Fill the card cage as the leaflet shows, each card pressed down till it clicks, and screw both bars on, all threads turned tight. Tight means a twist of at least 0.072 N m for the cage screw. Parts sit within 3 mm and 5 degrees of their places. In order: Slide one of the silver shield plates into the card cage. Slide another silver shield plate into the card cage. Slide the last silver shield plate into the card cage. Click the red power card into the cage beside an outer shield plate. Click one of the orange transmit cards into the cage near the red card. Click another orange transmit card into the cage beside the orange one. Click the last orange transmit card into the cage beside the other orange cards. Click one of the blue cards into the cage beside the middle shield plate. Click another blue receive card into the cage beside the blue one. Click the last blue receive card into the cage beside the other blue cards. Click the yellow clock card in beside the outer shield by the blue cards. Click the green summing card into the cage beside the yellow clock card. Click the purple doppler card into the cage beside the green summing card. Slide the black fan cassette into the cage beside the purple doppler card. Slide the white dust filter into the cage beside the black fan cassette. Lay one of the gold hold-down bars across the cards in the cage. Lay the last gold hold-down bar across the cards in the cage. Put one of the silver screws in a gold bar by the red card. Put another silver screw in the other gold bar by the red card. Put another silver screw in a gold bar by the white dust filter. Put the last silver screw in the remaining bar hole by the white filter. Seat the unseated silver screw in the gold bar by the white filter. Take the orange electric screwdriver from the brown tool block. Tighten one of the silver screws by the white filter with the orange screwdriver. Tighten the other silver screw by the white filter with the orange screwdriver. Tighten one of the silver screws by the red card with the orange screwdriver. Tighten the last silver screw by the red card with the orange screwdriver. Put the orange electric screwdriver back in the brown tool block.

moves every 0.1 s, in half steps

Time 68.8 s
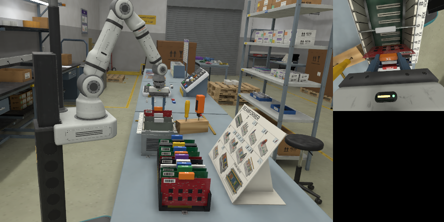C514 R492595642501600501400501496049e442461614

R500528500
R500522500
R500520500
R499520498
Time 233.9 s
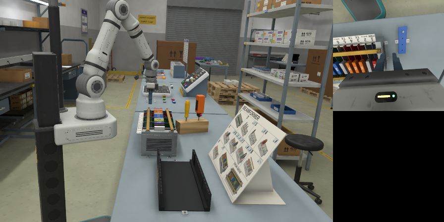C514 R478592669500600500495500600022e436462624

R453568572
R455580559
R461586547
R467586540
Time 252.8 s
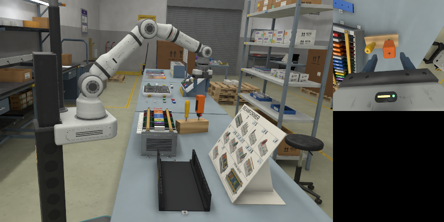C514 R554568658499600500593501537066e473483624

R501502504499502498500
hold
R500500500500500500500
hold
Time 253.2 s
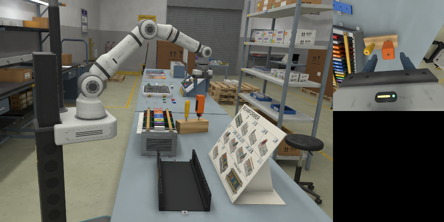C514 R555569660500600500594500535066e473484624

hold
hold
R499508496
R500522492500498500500
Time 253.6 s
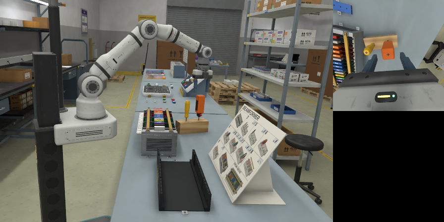C514 R555569660500600500594500535066e473484624

R500538492
R499548496
R499556498
R499558498
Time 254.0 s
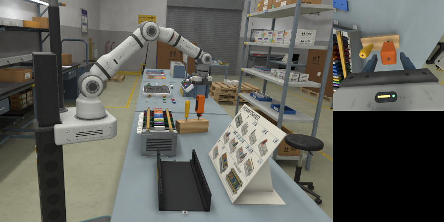C514 R555578658499600500593501536066e475486624

R500556500
R500552500
R500540500
R500526500
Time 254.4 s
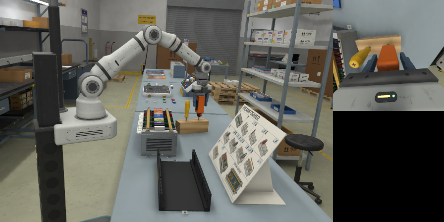C514 R555591658499600500593501536066e478490626

R498512501
R498504501
hold
R500500500500500500460
R499500498500500500460
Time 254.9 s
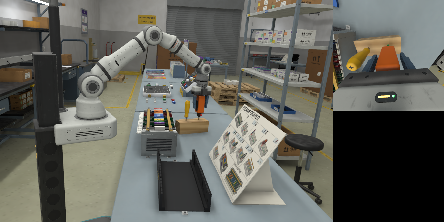C514 R555593658500600500593500536066e479491626

R499500498500500500460
R500498500500500500460
R500498500500500500460
R500500500500500500460
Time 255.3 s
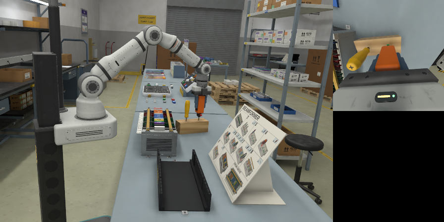C514 R555593658500600500593500536042e479491626

R498500501500500500490
R498500501500500500490
R500500500500500500490
hold
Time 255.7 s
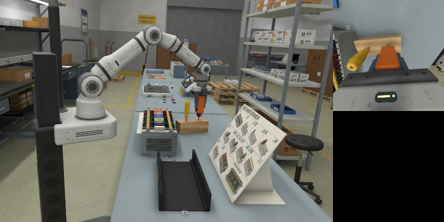C514 R555593658500600500593500536042e479491626

hold
hold
hold
R498486501
R500468500
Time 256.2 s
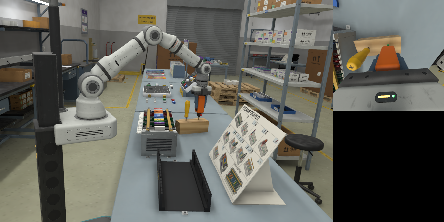C514 R555592658500600500593500536042e479490626

R500444500
R499426498
R499422498
R497424495
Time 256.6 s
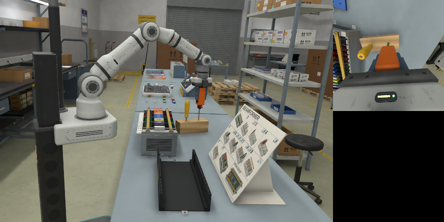C514 R555578658500600500593500536042e475486624

R490432470
R481438441
R469446419
R460454409
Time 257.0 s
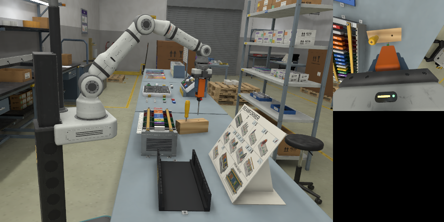C514 R551565647500600500593500536042e467477617

R454464404
R452472401
R450478402
R450480402
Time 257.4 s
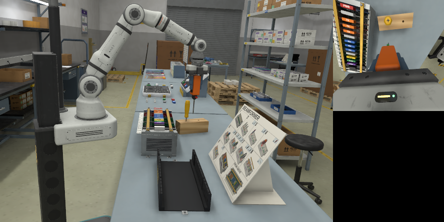C514 R541559626500600500593500536042e456467606

R450480402
R450482402
R452484401
R451486399
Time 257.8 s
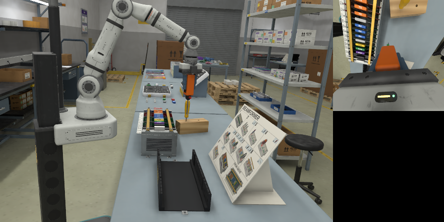C514 R531556607500600500593500536042e444460598

R451488399
R451488399
R452492401
R452496401
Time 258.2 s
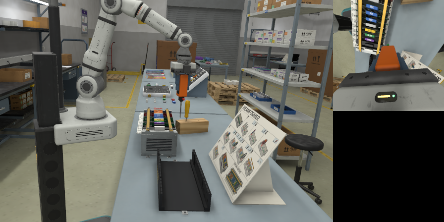C514 R521553585500600501593500536042e434457592

R452502403
R456504412
R469504436
R479502460
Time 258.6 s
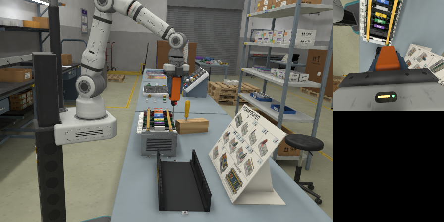C514 R510554564500600501593500536042e429456589

R491500480500498500500
hold
hold
hold
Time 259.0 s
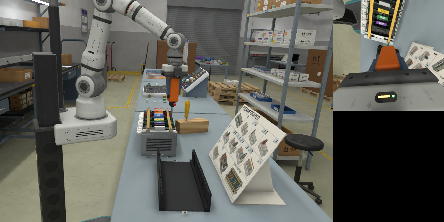C514 R509554562500600501593500536042e429456588

hold
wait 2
R499502498
R501506496
R503510495
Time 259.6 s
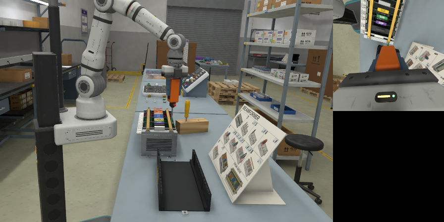C514 R509555561500600501593500537042e429456588

R501512498
R499512498
R498510501
R498510501
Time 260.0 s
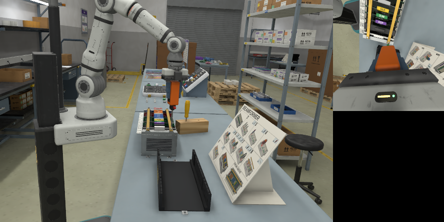C514 R509559561500600501593500536042e431456587

R500510500500502500500
R502512499
R500512500
R500514500
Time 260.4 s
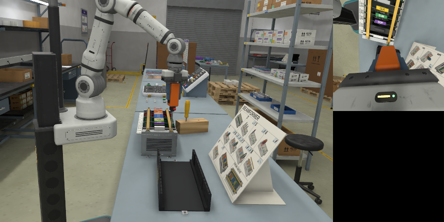C514 R509560561500600500593500535042e432457587

hold
hold
hold
hold
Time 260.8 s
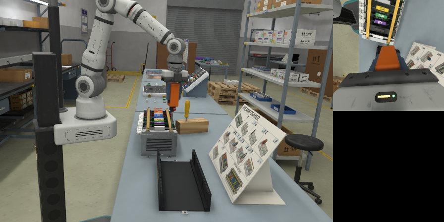C514 R509560561500600501593500536042e432457587

R500514500
hold
hold
R500514500498502501500
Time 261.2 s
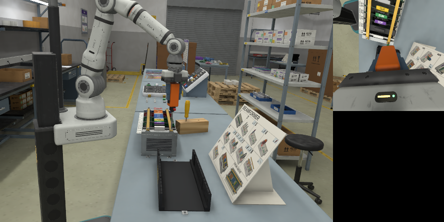C514 R509560561500600501593500536042e432457587

hold
hold
R500514500500500500500
hold
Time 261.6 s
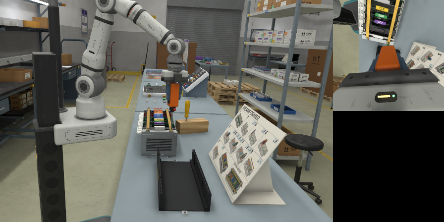C514 R509560561500600500594500535042e432457587

hold
hold
hold
R500514500
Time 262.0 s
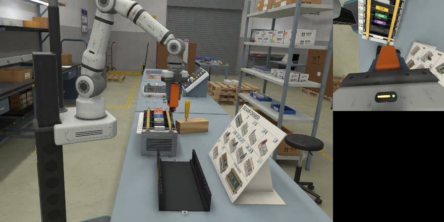C514 R509561561500600500594500535042e432457587

hold
R500514500500502500500
hold
R500514500
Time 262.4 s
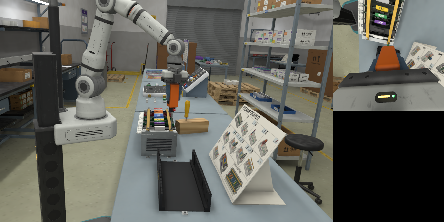C514 R509561561500600500594500534042e432457587

hold
R500514500
hold
R500514500
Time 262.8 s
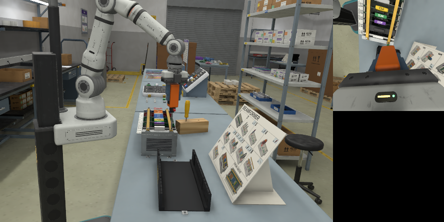C514 R509561561500600500594500534042e432457587

hold
R500514500
hold
hold
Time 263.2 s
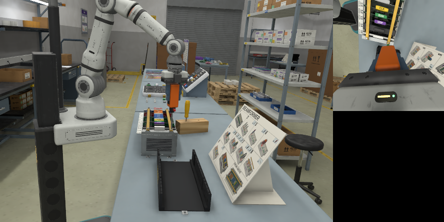C514 R509561561500600500594500535042e432457587

hold
R500516500
R502498499500500500500
hold
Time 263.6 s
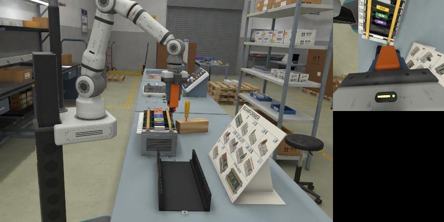C514 R509561561500600500593500537042e432457587

hold
hold
hold
R502486499
R498472501
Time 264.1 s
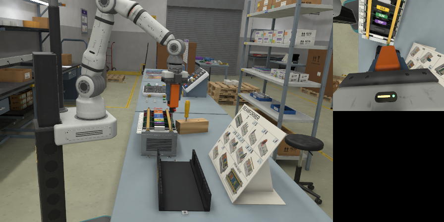C514 R509561561500600501593500537042e432457587

R483454498
R460436498
R430456500
R413480500
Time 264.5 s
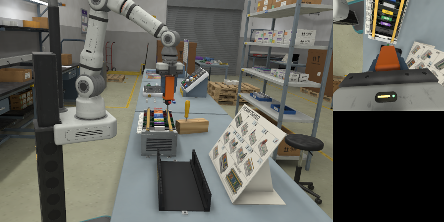C514 R501552560501600500594499535042e421454590

R409498499501502502500
R413512498
R439518497
R468516496498500501500
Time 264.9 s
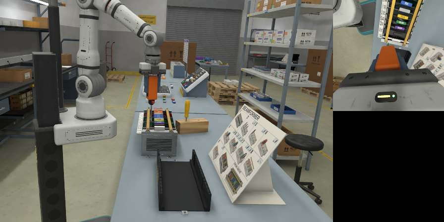C514 R485553560501600501594499534042e408453595

R487508497
R494502500
hold
hold
